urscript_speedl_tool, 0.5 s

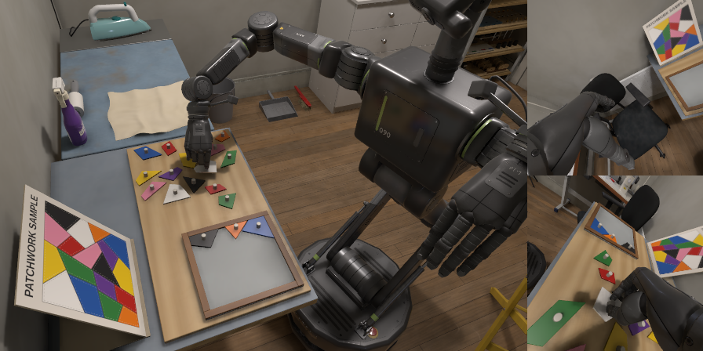R -140 767 814, 0 100 0, 10 0 -100, 1, tips 15 34 124, 16 56 126, 6 44 68, -10 40 60, -22 40 55. L 291 422 313, 0 100 0, 80 0 60, 96, tips 15 12 123, 21 -106 124, 4 -106 125, -13 -107 122, -28 -104 102. Camera 819, 3 71 71, 100 -5 0

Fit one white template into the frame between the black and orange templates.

speedl(in_tool([0.025, 0.131, -0.029, 0.01, 0.00, 0.89]), a=5) # right
rq_move(255) # right
set_thumb([0.000, 0.000, 0.000]) # right
set_index([0.000, 0.000, 0.000]) # right
set_middle([0.000, 0.000, 0.000]) # right
set_ring([0.000, 0.000, 0.000]) # right
set_little([0.000, 0.000, 0.000]) # right
speedl(in_tool([0.000, 0.001, 0.000, 0.00, 0.00, 0.00]), a=5) # left
rq_move(0) # left
set_thumb([0.000, 0.000, 0.000]) # left
set_index([0.000, 0.000, 0.000]) # left
set_middle([0.000, 0.000, 0.000]) # left
set_ring([0.000, 0.000, 0.000]) # left
set_little([0.000, 0.000, 0.000]) # left
